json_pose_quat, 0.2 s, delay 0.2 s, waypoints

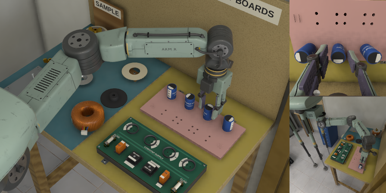R 751 -314 59, 0 0 -100, 20 98 0, 41. Base. Camera -123 -556 1008, 62 33 -71, 47 -88 0
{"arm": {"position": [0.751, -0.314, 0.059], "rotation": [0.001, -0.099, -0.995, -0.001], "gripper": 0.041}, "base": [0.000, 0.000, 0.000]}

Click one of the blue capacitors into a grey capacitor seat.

{"arm": {"position": [0.751, -0.314, 0.056], "rotation": [0.000, -0.104, -0.995, 0.000], "gripper": 0.000}}
